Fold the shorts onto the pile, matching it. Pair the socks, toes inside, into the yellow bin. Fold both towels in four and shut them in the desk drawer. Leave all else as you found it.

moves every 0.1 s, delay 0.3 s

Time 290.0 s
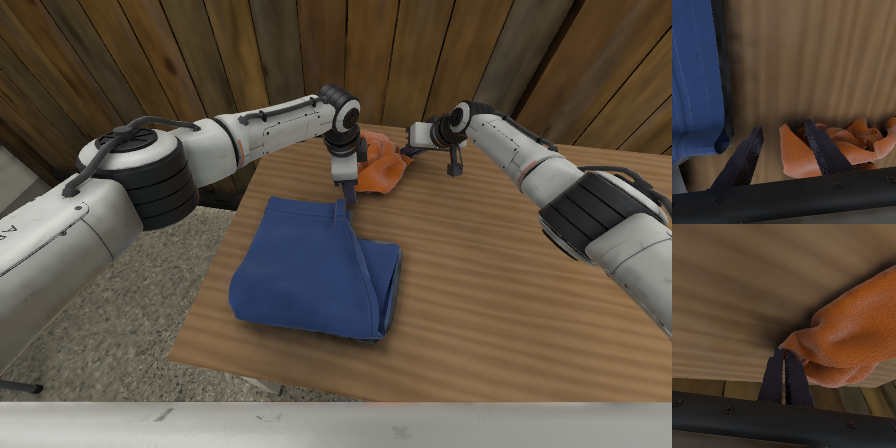C555 R551638406475579556403480486005e576566296 L513635370514596522498478597062e456555299 E500555

L500501501500500500493
hold
hold
L500501500500500500492
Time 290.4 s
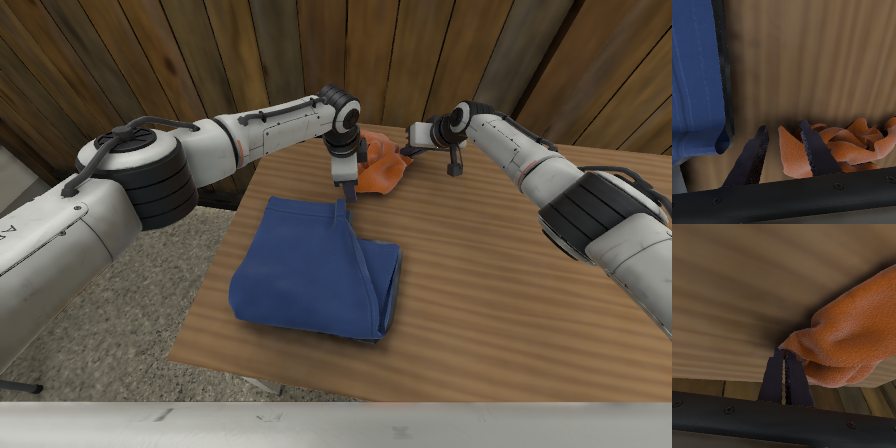C555 R551638406475579556403480486005e576566296 L513636370514596523498477597047e456555299 E500555

hold
hold
L500500501
L500500501499500500492
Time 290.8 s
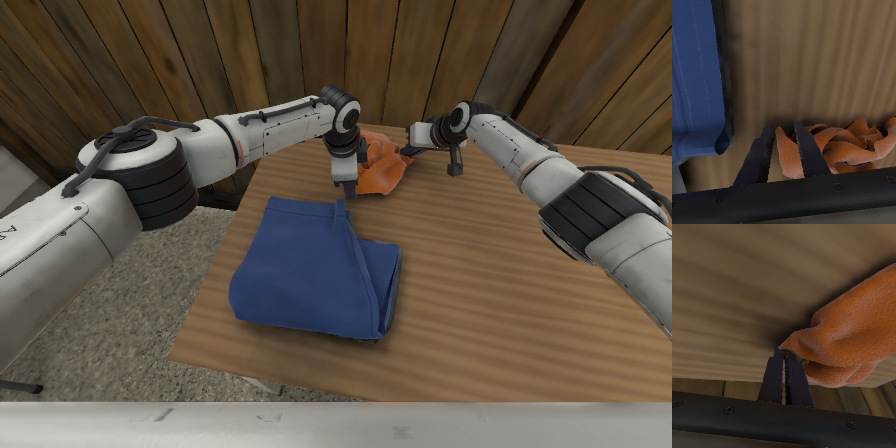C555 R551638406475579556403480486005e576566296 L513636370514596523498477597032e456555299 E500555

hold
L501501500500500500496
hold
hold
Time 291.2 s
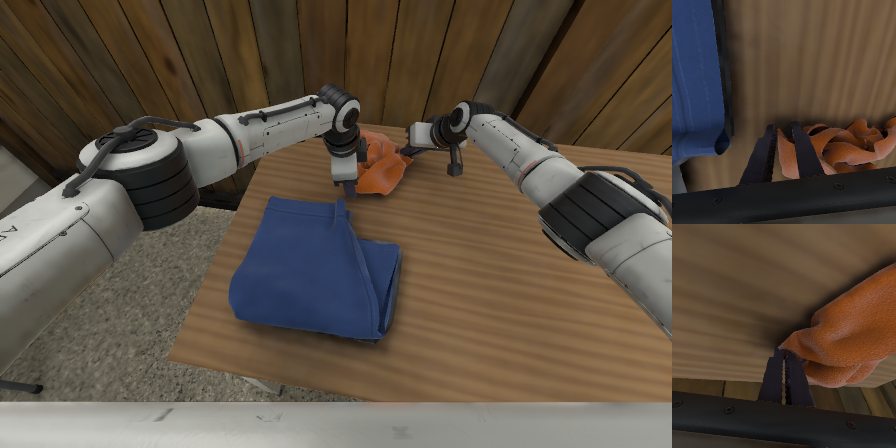C555 R551638406475579556403480486005e576566296 L513636370514597522498478598024e456555299 E500555

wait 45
L500501501500500500492
hold
hold
hold
L500500500500500500496
hold
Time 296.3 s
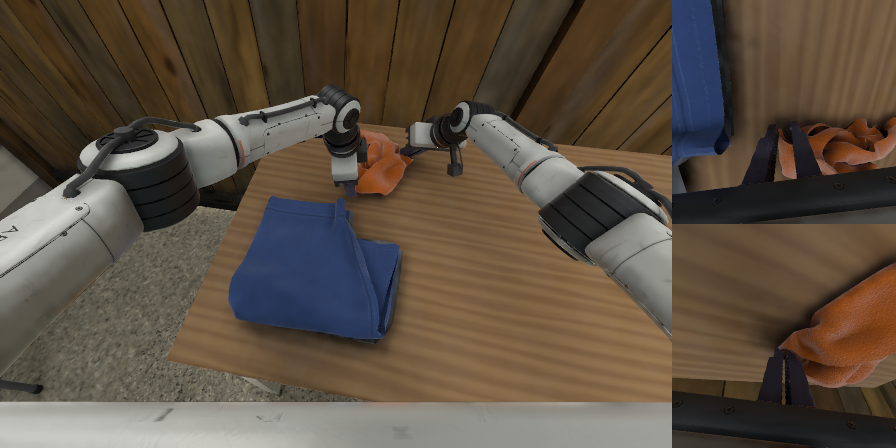C555 R551638406475579556403480486005e576566296 L513636370514596522498478597020e456555299 E500555

L499501501500500500497
L500501501
L500501501500500500497
hold
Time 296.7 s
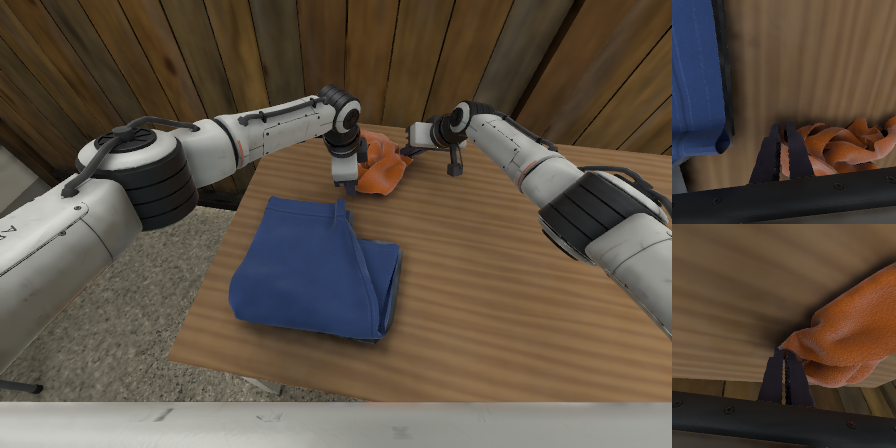C555 R551638406475579556403480486005e576566296 L514636370514596523498477597005e456555299 E500555

hold
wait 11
R501498499 L501496501
R502492497 L501489501
R503483496 L501481501e497486504
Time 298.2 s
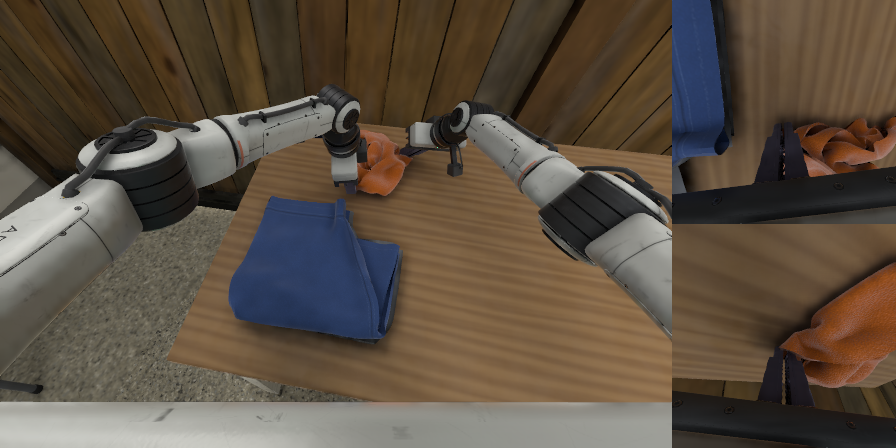C555 R551638406475579556403480486005e576566296 L513636370514596523498477597003e456555299 E500555

R504476495 L502476500
R504475494 L502475500
R505476493 L502476501
R506476493500500499500 L503476501500498499500
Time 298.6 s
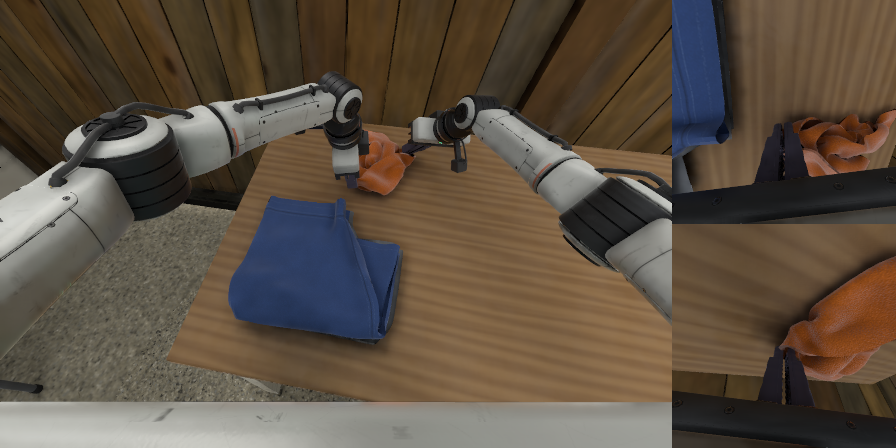C555 R552633404476579556403480486005e582567294 L514629370514596523498477597003e455551300 E500555

R508475493500500498500 L504477500500496498500
R508476492500499497500 L504477501500495498500
R509477492501499497500 L504478501500495498500
R510478492501500497500 L506478501500495497500
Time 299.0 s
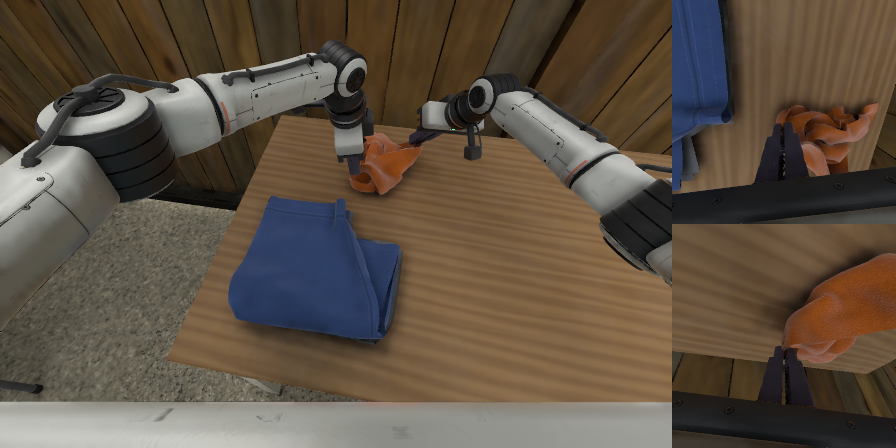C555 R555622401477580556403481486005e592565292 L515618370514596523496477597003e454546301 E500555

R512478492501500497500 L505479501500494497500
R512479492500500497500e515488496 L505480501501494497500
R512479492500500497500 L506480501501495497500
R513479491501500497500 L506480500500495498500
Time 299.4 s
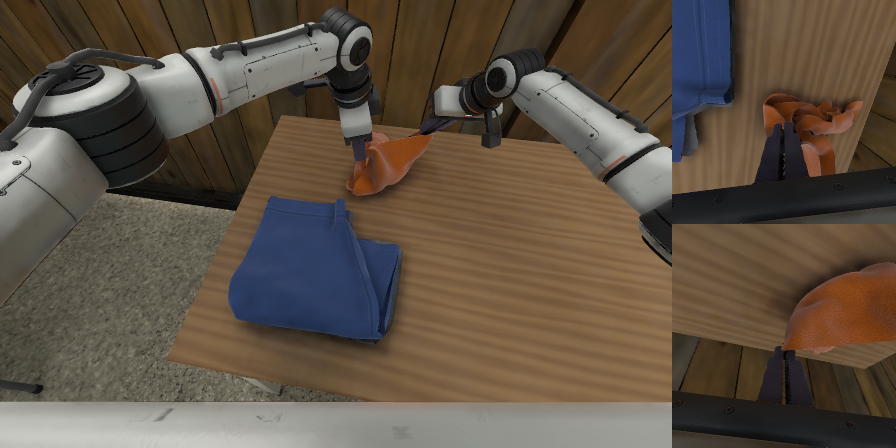C555 R559611397480580557402486485005e599562290 L517608371516596524487477597003e453541302 E500555

R514480491501500497500 L506481500500494498500
R515480491500500497500e508496497 L507482500501494498500e502488500
R515481491500500497500e512491494 L507483501501495497500
R515483491501500496500 L507483500500495497500
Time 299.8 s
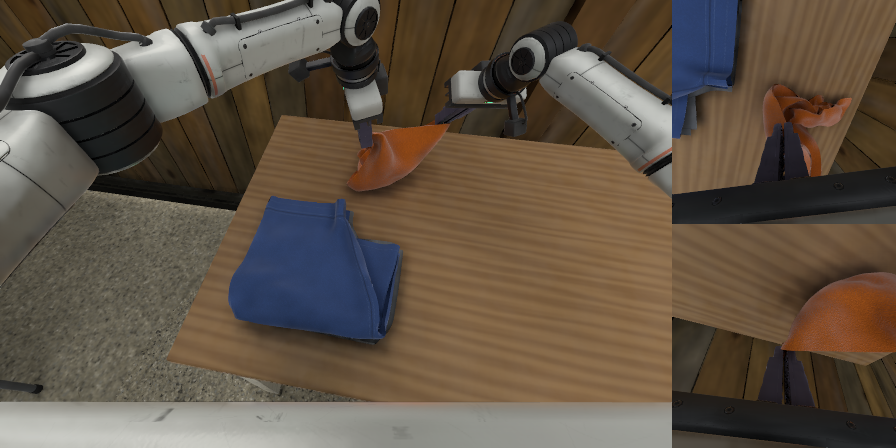C555 R565602393484580558401491486005e606558287 L520599371517595527479477595003e453537302 E500555

R517482491501500496500 L508484500500495497500
R517482490500500497500 L508484500501495498500
R517484490500500498500 L507486500501495498500
R514487492501500498500 L506489500500496498500
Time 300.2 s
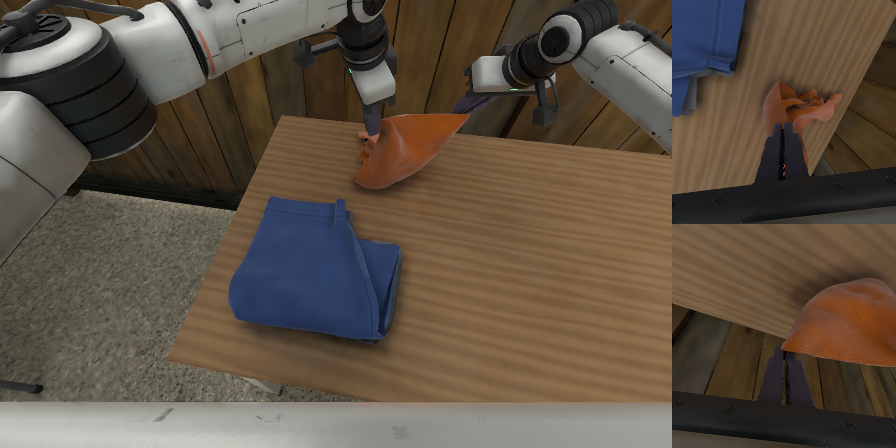C555 R572594389488580559401496485005e612554284 L523592371519594529470478593003e454533302 E500555

R510491495501500498500 L505492500500497498500
R505496498 L503496500500498499500
hold
R500500500
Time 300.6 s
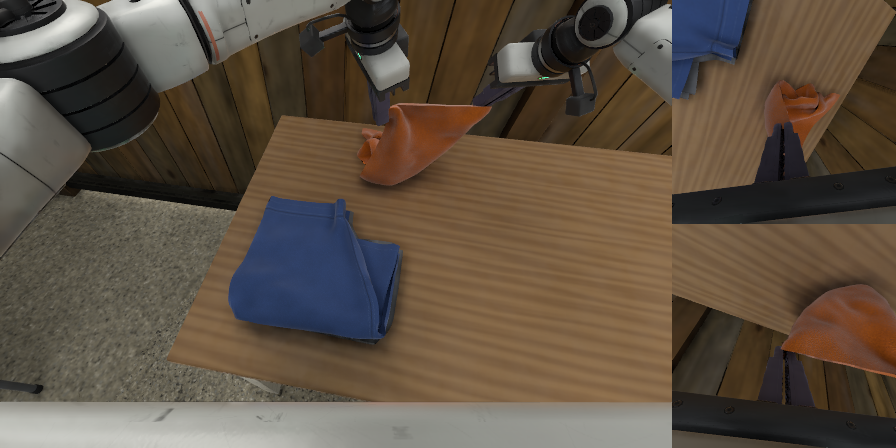C555 R578587386491580560401499485005e617551280 L526586371520593531463478590003e456530301 E500555

hold
hold
hold
hold
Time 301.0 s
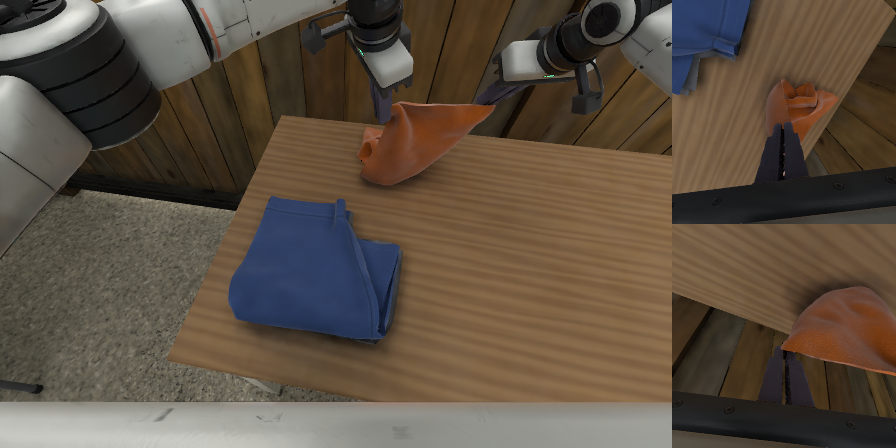C555 R579586385491580560401500486005e618551280 L527586371520593531462478590003e456530301 E500555

R500500500500500499500
hold
hold
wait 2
R500499500 L500499500
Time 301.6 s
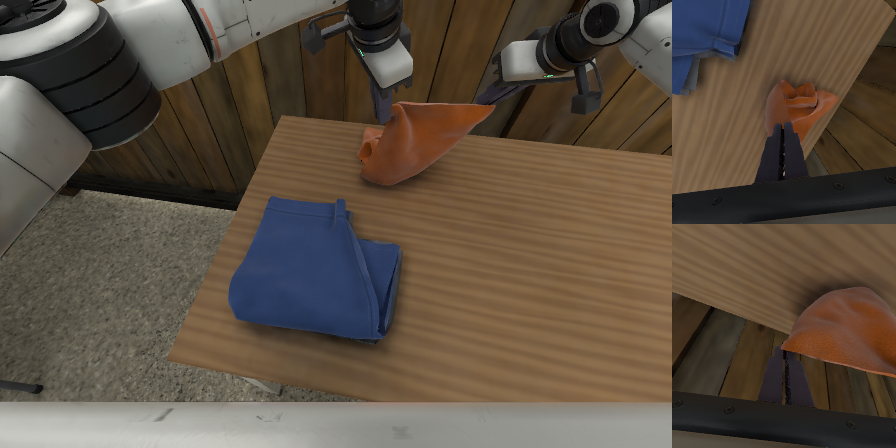C555 R579586385492580560401500486005e618551280 L526586371520593531462478590003e456530301 E500555

R502494499 L501494500501499500500
R503488497501501500500 L502488501502498499500
R506481494502501500500 L504482503502498498500
R507477493503501500500 L506477504503498498500
R508475492503501500500 L507475503503498498500
R508474492503501500500 L507475502503497497500
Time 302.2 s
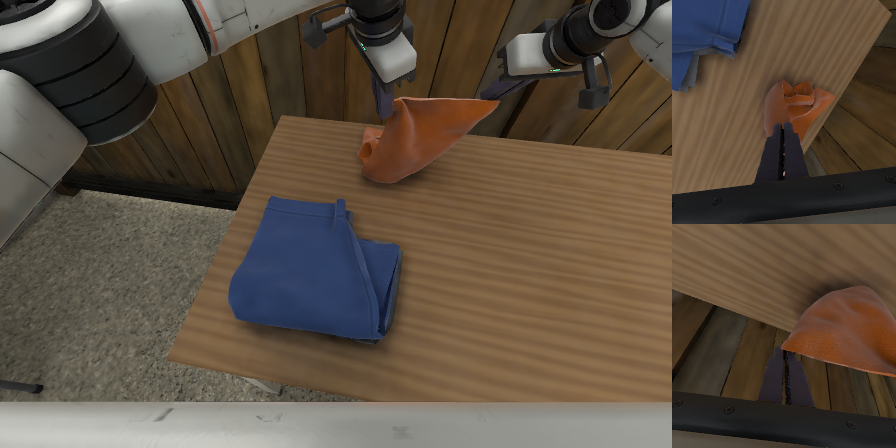C555 R580583384492579561401500486005e618550279 L527582371520592533460477589003e456529301 E500555

R508474491503501500500 L506475502503497497500
R507475491502501500500 L507475501504498498500e502486497
R508475491502501500500 L507475501504498498500e503485497
R508475491503501500500 L508476501503497497500
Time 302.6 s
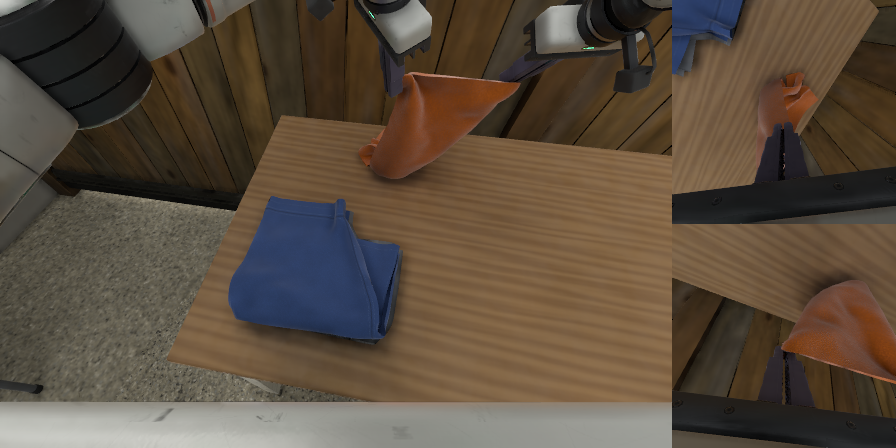C555 R584571381492576565401501488005e622547276 L530571372523590538456475586003e457524300 E500555

R509476490503501500500 L508476501503497497500
R508476490503501500500e508490491 L508476500504498497500
R508476489503501500500 L508476500504497497500
R508476489503501500500 L507476500503497498500
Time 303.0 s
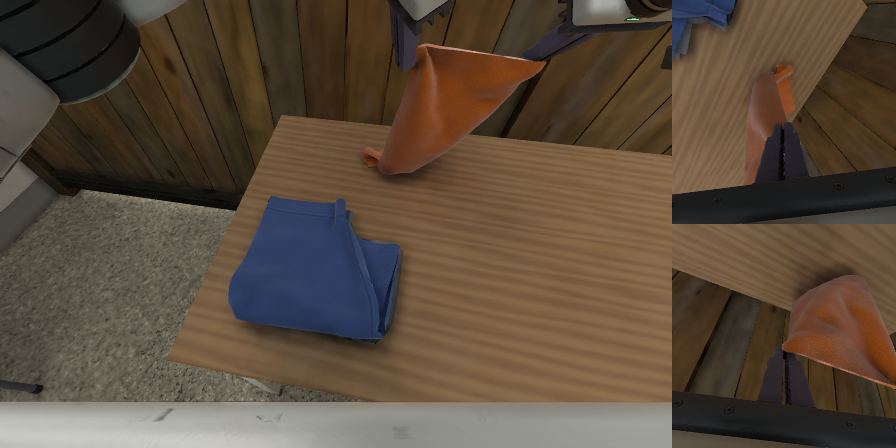C555 R587560376493573568401501489005e625544273 L533560373524587543452472583003e459518299 E500555

R509476489503501501500 L508477499503497498500
R509477488503501501500 L509476499504497497500
R508477487503501500500 L508476498504498497500
R509477487503501499500 L508477496503498498500
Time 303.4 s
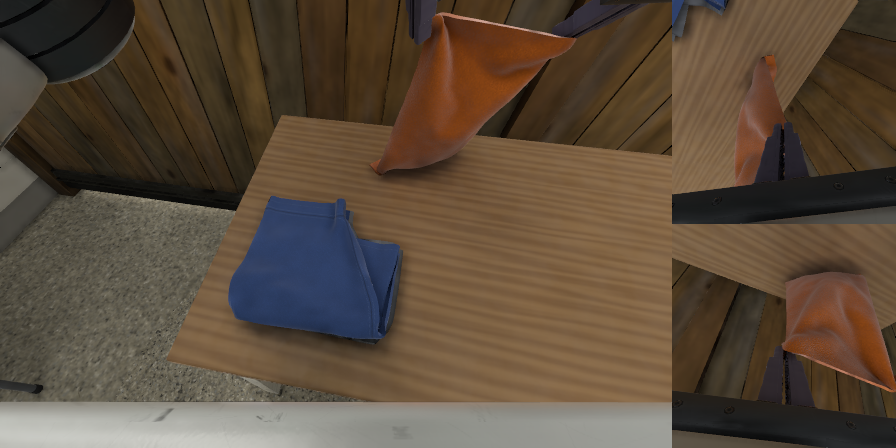C555 R590550372494570571400501491005e629540269 L536551373525584548449470580003e461514297 E500555

R508477487503501500500 L509478494503497498500
R509478487503501500500 L510477493503497497500
R509477486503501500500 L509478492503497497500e503486494
R509478485502501500500 L508478492504498498500
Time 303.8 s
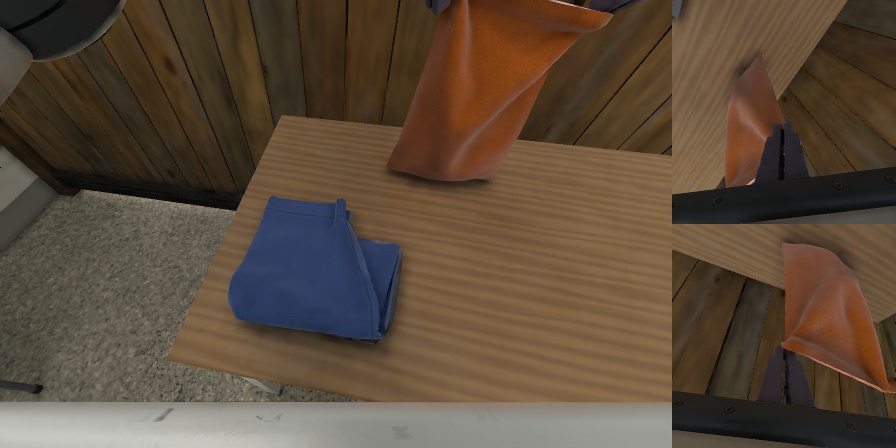C555 R595539366495566575400501492005e632538264 L541539371527580553444468576003e464510295 E500555

R508478485502501500500 L509478490504498498500
R509479485503501500500 L510479490503497497500
R509479485503501500500 L510479490503497497500
R509480485503501500500 L509479489503498498500
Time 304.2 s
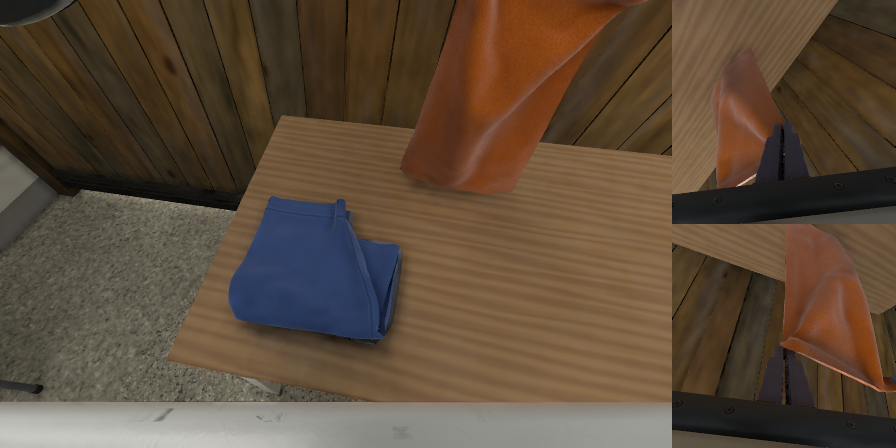C555 R599529359495563578400500494005e634535260 L545529368528576559440466572003e465504292 E500555

R506484487502501500500 L507483491503498498500
R505489491502501500500 L505489494
R503494496 L503494497501499499500
hold
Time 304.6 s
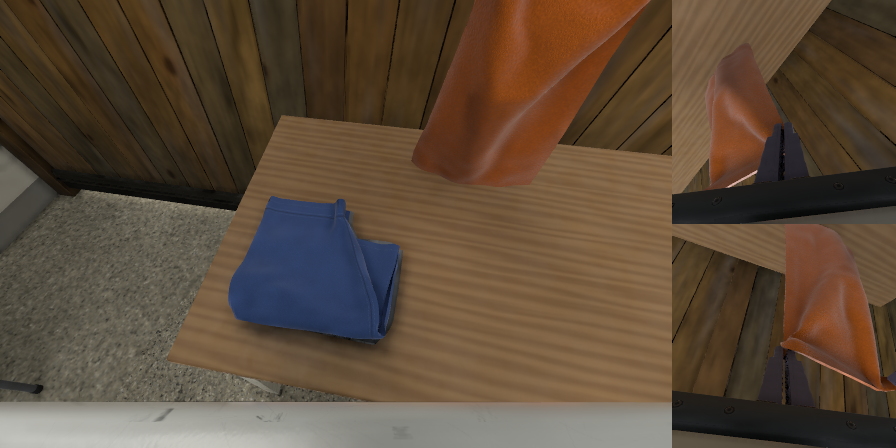C555 R602520353496559580400500495005e636533256 L549520363528572563436465569003e468500289 E500555

hold
hold
hold
hold
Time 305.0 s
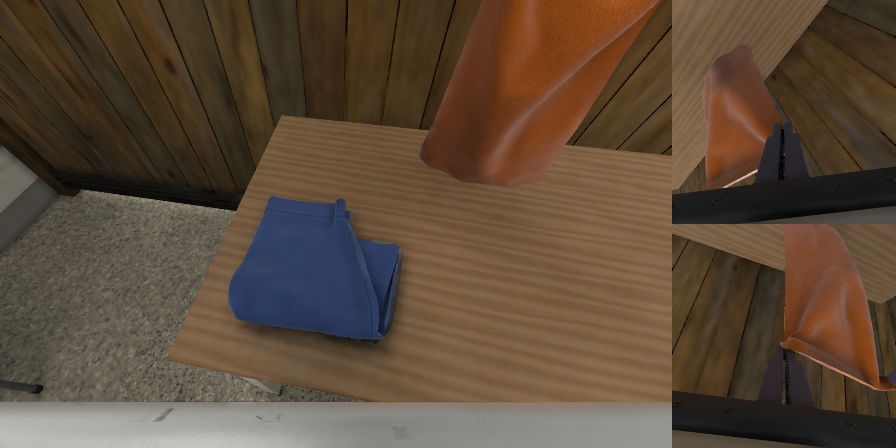C555 R603518351497558581400500496005e637533255 L550518362528571564435465567003e468499288 E500555

hold
hold
hold
hold
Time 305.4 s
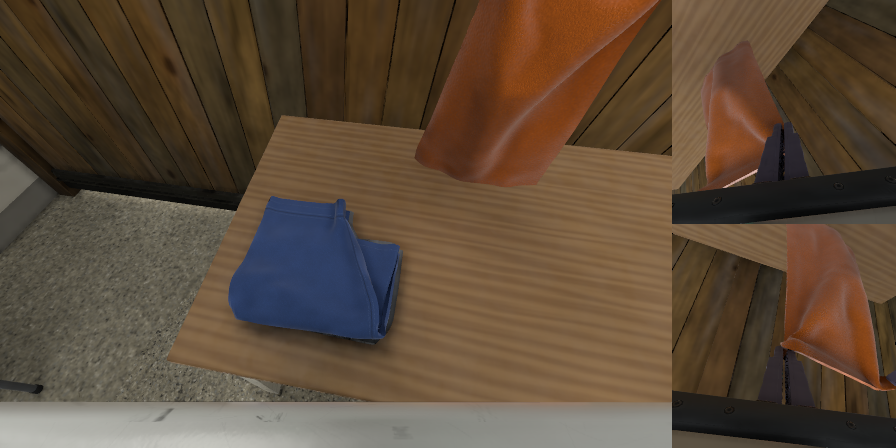C555 R603518351497558581400500496005e637533255 L550518362528571564435465567003e468499288 E500555

hold
hold
hold
hold
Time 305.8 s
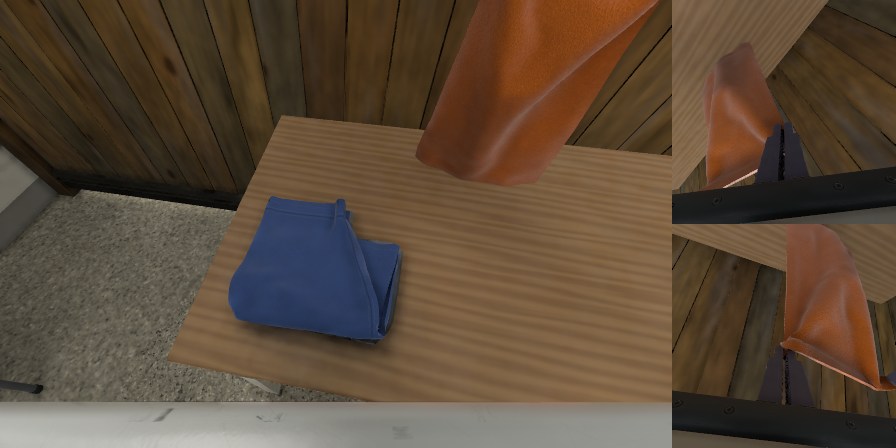C555 R603518351497558581400500496005e637533255 L550518362528571564435465567003e468499288 E500555

hold
hold
hold
R500495500e501494498 L500495500e500494499
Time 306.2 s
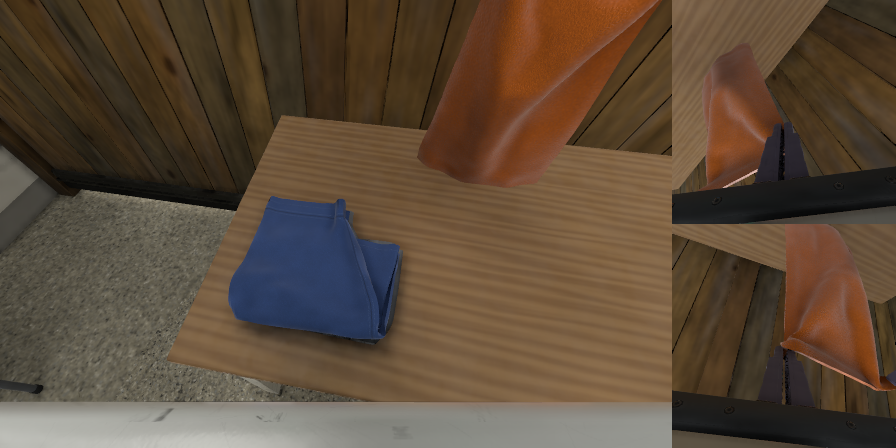C555 R603518351497558581400500496005e637533255 L550518362528571564435465567003e468499288 E500555

R500488500e501486498 L500487500e500486499
R500481499e500481499 L500481499e500480499
R500480499e500480500 L500480500e500480500
R500484500e500483499 L500484500e500483501
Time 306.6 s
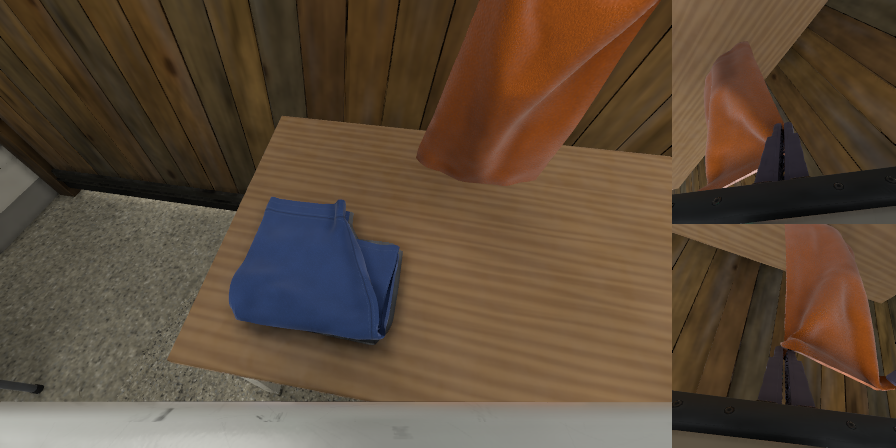C555 R603518351497558581400500496005e637533254 L550518362528571564435465567003e468499288 E500555

R500492500e500491499 L499492500e499490501
L499498501
hold
hold
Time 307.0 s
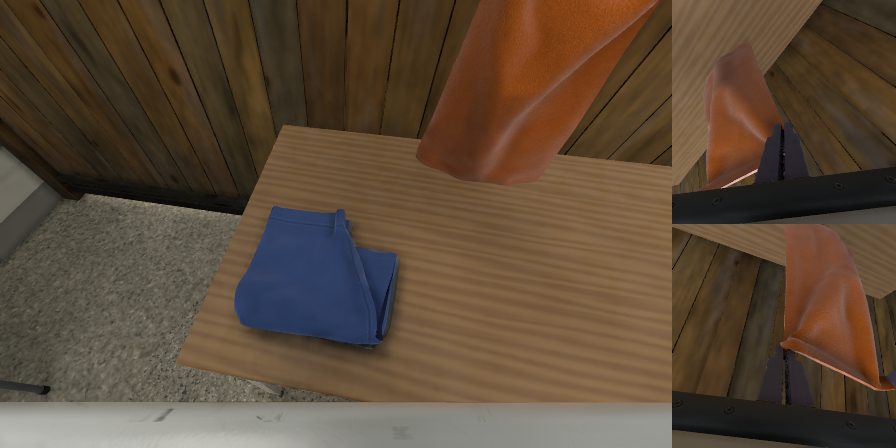C555 R603518351497558581400500496005e637533254 L550518361528571564435465567003e469499288 E500555

hold
hold
L500499500 B498500497
B491500488
B481500474
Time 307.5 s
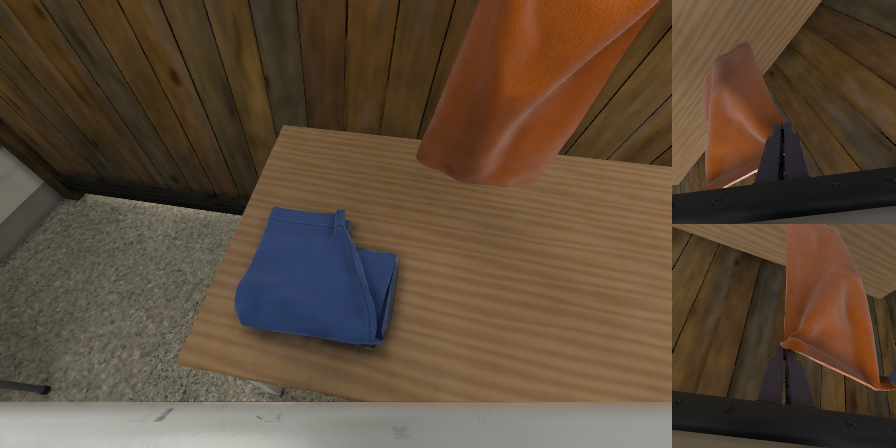C555 R603518351497558581400500496005e637532254 L550518362528571564435465567003e468498288 E500555

R502498497 L502498496 B470501459
R503498496 B462502447
B456503439
R500499498 L500499500 B452503433
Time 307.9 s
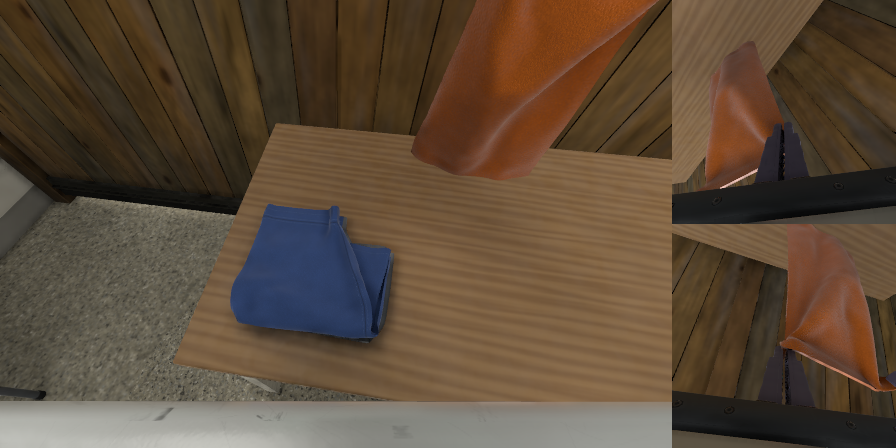C555 R603518351497559581400500496005e637532253 L550518362528571564435465568003e469498287 E500555

L500499500500501500500 B450503430
R501499498500501500500 B450503431
B453503435
B458503441
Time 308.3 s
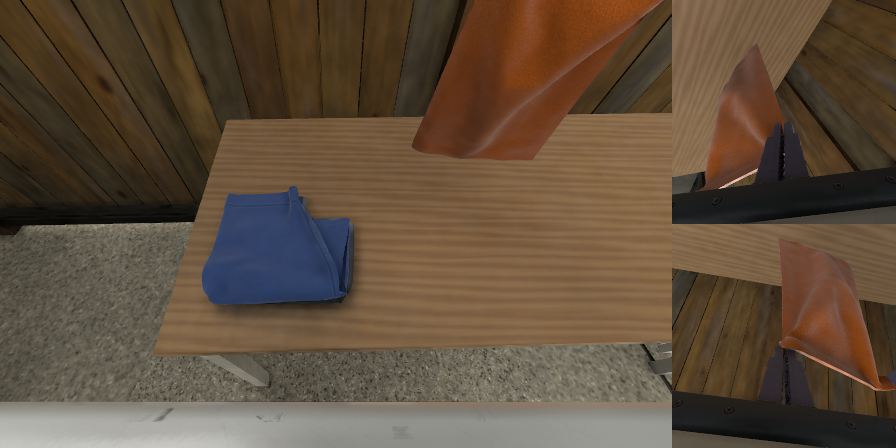C555 R604518351496558581400500495005e637532253 L550518362528571564435465567003e469498288 E500555

R498501502 B465502451
L498501502 B474501463
R499501503 B484500476
R498501503499500500500 B494500490
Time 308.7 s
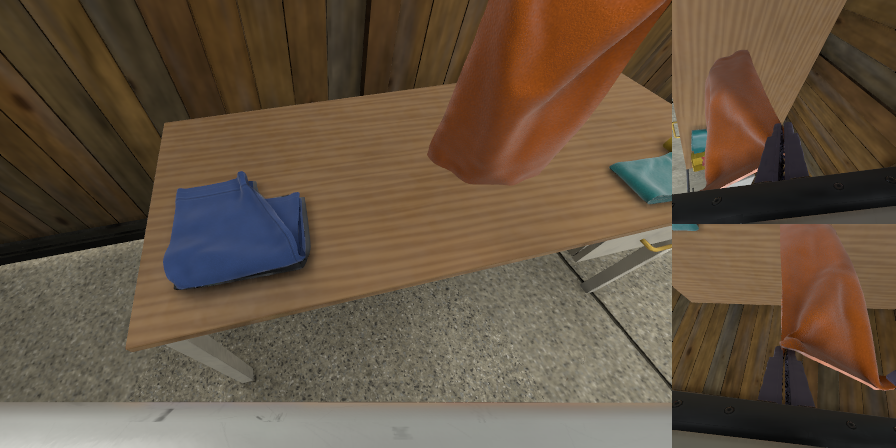C555 R604517351497558581400500496005e637532254 L551518362528571564435464568003e469498288 E500555

R498501503 L498501503 B499500495
B501500490
L500500499500500500500 B500500481
B500500472
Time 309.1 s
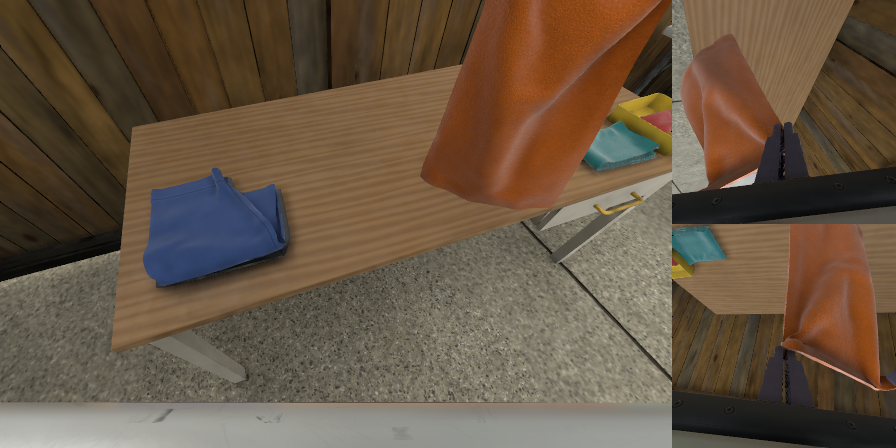C555 R603518351496558581400500496005e637532255 L550518362528571564435464568003e468498288 E500555

R502499499 L502500499 B499500464
R501500500 L501500500 B499500458
R501500499 B500500451
L501499499 B500500445
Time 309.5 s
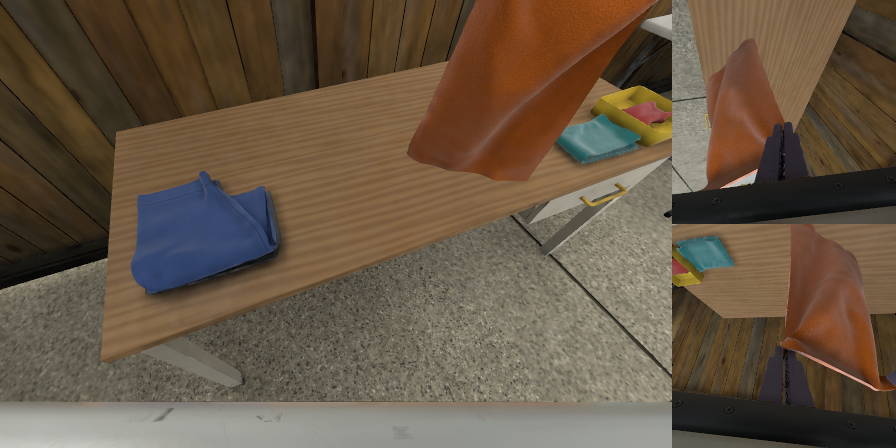C555 R603518351497559581400500496005e637532254 L550518362528571564435465568003e468498288 E500555

B500500439
B500500434
R501500499 B500500430
B500500426
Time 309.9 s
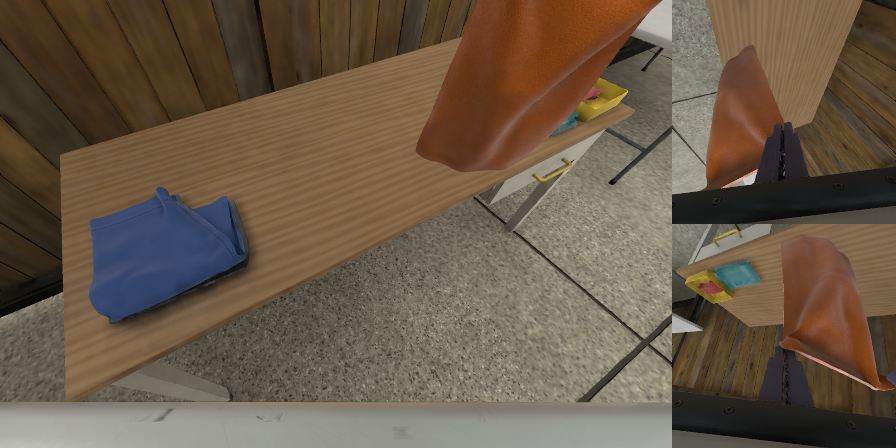C555 R604518351497558581400500496005e637532254 L550518362528571564435465568003e469498288 E500555

B500500423
B500500421
B500500420
B500500420
